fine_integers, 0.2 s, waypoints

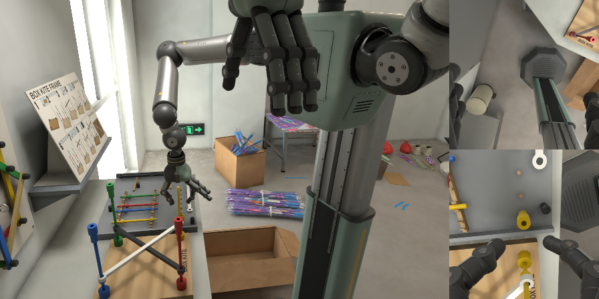R 375 -265 118, -4 1 -100, -94 34 4, 40, tips 0 -30 145, 23 101 130, 0 28 147, -23 102 130. L 441 258 603, 0 0 -100, 0 -100 0, 126, tips 0 76 145, 23 -74 147, 0 -74 147, -23 -74 147. Base. Camera 658 570 670, -44 -81 -38, -88 47 2
37488,-26520,11819,17864,-25499,-438,4004,0,-2957,14476,2303,10140,13033,0,2817,14654,-2303,10212,12955,44107,25839,60266,-31395,-4,40,12610,0,7574,14486,2303,-7409,14653,0,-7409,14653,-2303,-7409,14653,0,0,0

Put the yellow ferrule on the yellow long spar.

37522,-26556,8854,18011,-25401,-480,4007,0,-2990,14457,2303,10291,12939,0,2824,14647,-2303,10168,12994,44065,25883,60284,-31405,6,25,12610,0,7575,14486,2303,-7409,14653,0,-7409,14653,-2303,-7409,14653,-12,9,0
